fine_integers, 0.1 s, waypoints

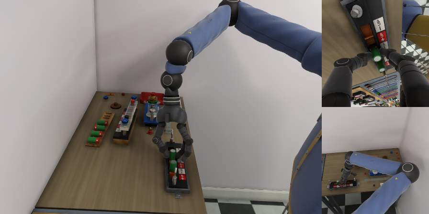R 559 18 48, -23 26 -94, -97 -14 20, 30, tips 0 -19 175, 15 18 179, -15 50 178. Base. Camera 265 726 611, 40 -80 -45, -87 -48 8
55874,1800,4786,-22823,20277,5447,3044,0,-1880,17521,1517,1826,17865,-1517,5003,17806,0,0,0

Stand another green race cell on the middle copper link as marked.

55874,1800,4786,-22869,20330,5323,3012,0,-2280,17721,1517,2026,17865,-1517,5033,17808,0,1,0
